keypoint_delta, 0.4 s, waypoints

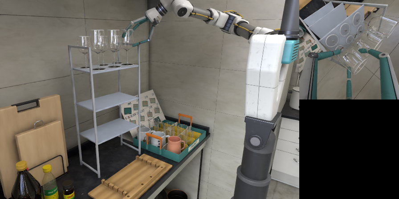R -106 51 1185, -75 64 18, -62 -77 15, 71, tips 0 -38 199, 37 21 200, -40 22 199. Base. Camera 746, 0 31 95, 100 -1 0

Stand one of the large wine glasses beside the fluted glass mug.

R530488470490489502509511497t500509499i485493498m515493498 B500500500
